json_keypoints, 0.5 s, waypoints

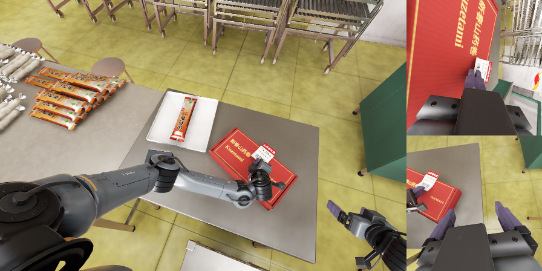R 602 -237 1031, 55 33 -77, 51 -86 0, 94. L 615 78 888, 70 34 -63, 68 -3 73, 3. Base. Head 43 60. Camera 209 46 1670, 37 35 -86, 68 -73 0
{"right": {"points": [536.3, -275.7, 1123.2, 573.2, -187.8, 1030.7, 631.2, -285.6, 1030.8]}, "left": {"points": [531.3, 37.8, 964.5, 622.7, 78.0, 897.0, 606.8, 78.7, 879.9]}, "base": [0.0, 0.0, 0.000], "head": [0.750, 1.039]}

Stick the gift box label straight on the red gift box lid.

{"left": {"points": [509.0, 39.7, 976.4, 598.3, 80.3, 906.6, 584.3, 81.0, 892.0]}, "base": [0.3, 0.0, 0.000]}
